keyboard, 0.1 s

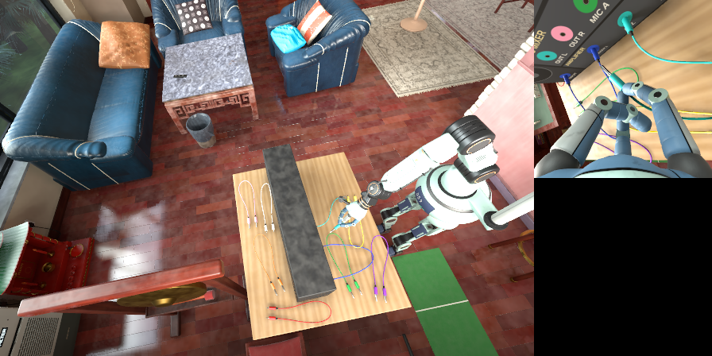R 254 1131 397, -53 80 -28, 62 59 52, 13, tips 0 28 100, 7 4 146, -7 4 146. Base. Camera 1254, -8 86 51, 100 9 0

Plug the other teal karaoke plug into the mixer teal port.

> r7 s20 e3 z4
